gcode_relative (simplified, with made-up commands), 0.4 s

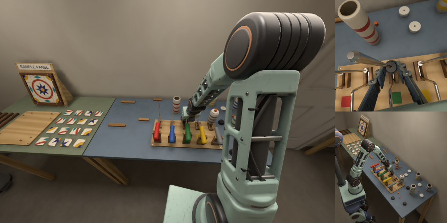R 527 133 72, 42 12 -90, 28 -96 0, 35. Base. Camera -1 152 675, 68 14 -72, 21 -98 0

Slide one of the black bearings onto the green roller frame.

G91 G1 X0.0 Y0.0 Z0.0 A0.0 B0.0 C0.0 S56.8
